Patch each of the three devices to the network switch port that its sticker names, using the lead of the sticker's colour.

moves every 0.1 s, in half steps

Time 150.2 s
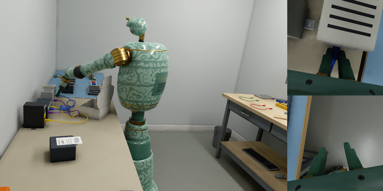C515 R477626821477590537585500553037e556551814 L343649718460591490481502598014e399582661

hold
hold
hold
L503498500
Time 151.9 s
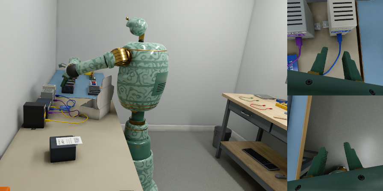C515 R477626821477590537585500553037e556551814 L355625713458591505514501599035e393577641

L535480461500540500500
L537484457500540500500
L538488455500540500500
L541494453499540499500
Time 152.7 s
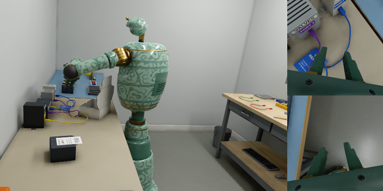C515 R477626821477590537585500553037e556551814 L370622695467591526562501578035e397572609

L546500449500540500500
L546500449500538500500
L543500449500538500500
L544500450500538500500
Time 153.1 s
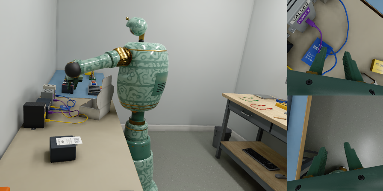C515 R477626821477590537585500553037e556551814 L380622683476591535584501555035e403566594

L546500449500540500500
L546502449499540499500
L544502447499538499500
L546504449500538500500
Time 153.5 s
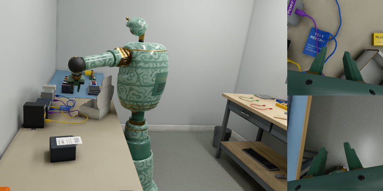C515 R477626821477590537585500553037e556551814 L389622672487591540596501530035e411557583

L546506449500540500500
L544508450500540500500
L543512449500538500500
L543516449500538500500
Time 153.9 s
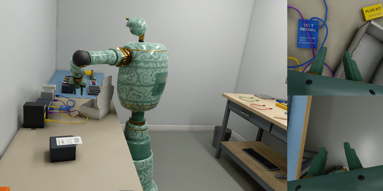C515 R477626821477590537585500553037e556551814 L398624661499591542600501502035e418546575

L543520452500540500500
L541522453500538500500
L534522459500532500500
L526518469500526500500
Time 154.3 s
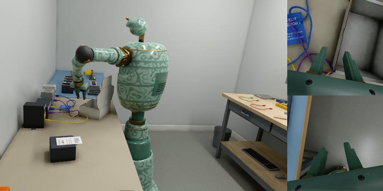C515 R477626821477590537585500553037e556551814 L406629652510590542597500477035e423540573

L514512482
L505504493500506500500
hold
hold
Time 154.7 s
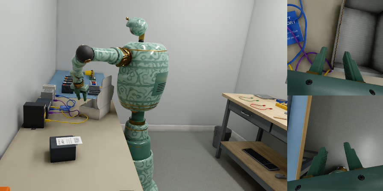C515 R477626821477590537585500553037e556551814 L407630651512590541596500472035e423539572

L507518507500498500496
L512538513500494500495
L512548516
L507544517
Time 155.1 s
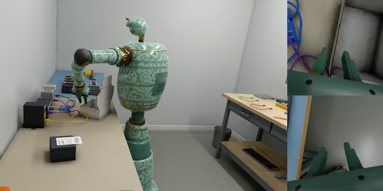C515 R477626821477590537585500553037e556551814 L409637653511590541597500475030e421544574

L506540516
L505534514
L502520509
hold
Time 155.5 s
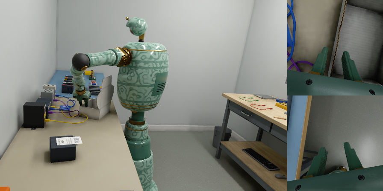C515 R477626821477590537585500553037e556551814 L410643656511590541597500475030e418550576

hold
hold
L500500500499500501497
hold
L501498501500500500497
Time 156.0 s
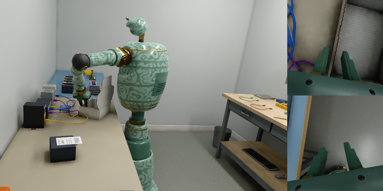C515 R477626821477590537585500553037e556551814 L410643656510591541597500475024e418551576

hold
L500500500500500500497
hold
L500500500500500500497
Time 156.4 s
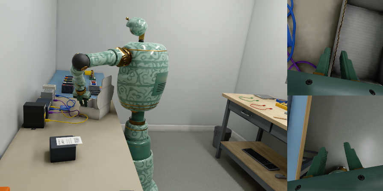C515 R477626821477590537585500553037e556551814 L410643656510591541597500475018e418551576

hold
L500498500500500500497
hold
L500500500500500500497
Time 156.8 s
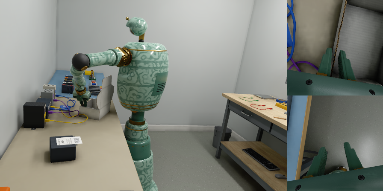C515 R477626821477590537585500553037e556551814 L410643656510591541597500475012e418551576

L501500499
L501500499500500500497
hold
L500500500500500500497
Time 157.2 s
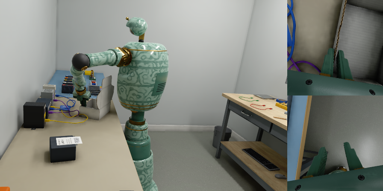C515 R477626821477590537585500553037e556551814 L410643656510591541597500475003e418551576

hold
hold
hold
L506500498500494500497
L516500494500484500500
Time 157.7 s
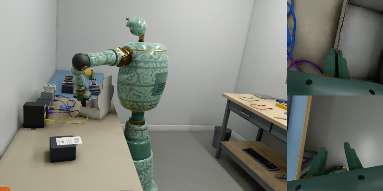C515 R477626821477590537585500553037e556551814 L410643656510591541597500476003e418550576

L529500488500474500500
L538500480499466499507
L541500471500464497500
L536500462500468497500
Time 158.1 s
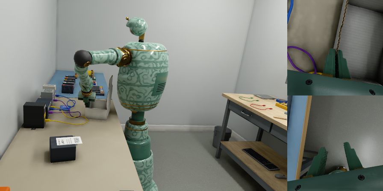C515 R477626821477590537585500553037e556551814 L417643652500591542600501498003e421546574

L531500454501474499500
L523500448500482500500e529464485
L513500443499488499500
L505500442499490499500
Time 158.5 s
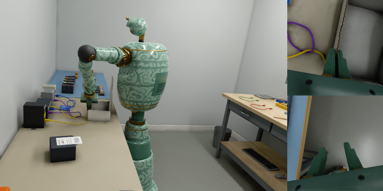C515 R477626821477590537585500553037e556551814 L421643640494591542599500514003e426538571

L495500446500492500500
L482500452500492500500
L471500459
L465500467500498500500
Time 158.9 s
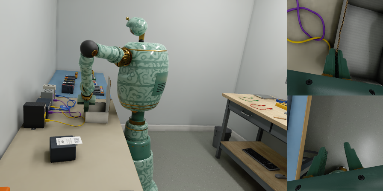C515 R477626821477590537585500553037e556551814 L417643630492591541598500518003e429531570

L470500478500498500500
L484500491
L496500498501500501523
L500500500
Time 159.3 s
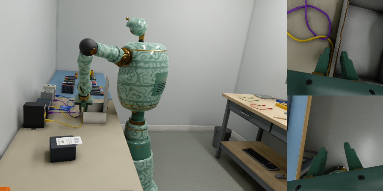C515 R477626821477590537585500553037e556551814 L414643628492591542598500519026e428529572

hold
hold
L503488495
L505466485
